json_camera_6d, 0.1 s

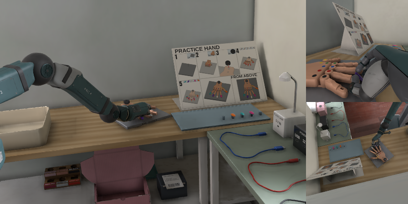R -52 59 1575, 7 38 92, 90 -42 10, 2, tips 18 35 106, 18 60 108, 7 43 74. Base. Camera 591, -6 -94 -32
{"arm": {"position": [-0.052, 0.059, 1.575], "rotation": [-0.425, -0.825, 0.372, 0.902, -0.420, 0.099], "gripper": 0.002, "thumb": [0.018, 0.035, 0.106], "index": [0.018, 0.060, 0.108], "middle": [0.007, 0.043, 0.074]}, "base": [0.000, 0.000, 0.000]}

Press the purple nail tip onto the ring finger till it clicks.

{"arm": {"position": [-0.052, 0.060, 1.576], "rotation": [-0.425, -0.825, 0.372, 0.902, -0.420, 0.098], "gripper": 0.002, "thumb": [0.018, 0.034, 0.106], "index": [0.019, 0.060, 0.107], "middle": [0.007, 0.043, 0.074]}, "base": [0.000, 0.000, 0.000]}
